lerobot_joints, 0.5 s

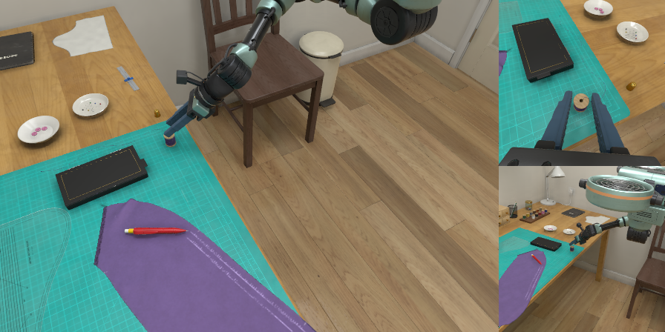R joints 84 87 -113 117 27 -57 -95, 518 -236 66, 64 -33 -70, -46 -89 0, 31. Torso joints 499. Camera 663 477 732, -30 -57 -76, -88 47 0
{"j1.pos": 84.5, "j2.pos": 86.9, "j3.pos": -113.2, "j4.pos": 116.7, "j5.pos": 27.2, "j6.pos": -57.1, "j7.pos": -94.9, "grip.pos": 39, "t1.pos": 498.8}

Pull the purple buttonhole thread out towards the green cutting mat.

{"j1.pos": 83.4, "j2.pos": 85.4, "j3.pos": -114.1, "j4.pos": 114.0, "j5.pos": 26.0, "j6.pos": -55.9, "j7.pos": -95.0, "grip.pos": 35, "t1.pos": 498.8}
